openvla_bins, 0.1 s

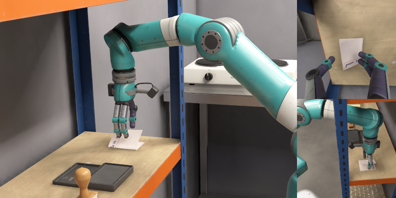R -54 75 1276, 5 96 29, -34 29 -90, 53, tips 0 -34 122, 10 33 123, -10 33 123. Camera 1380, -4 -97 -25

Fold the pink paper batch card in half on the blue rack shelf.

128 133 129 128 128 128 128 128 128 128 128 128 128 128 128 128
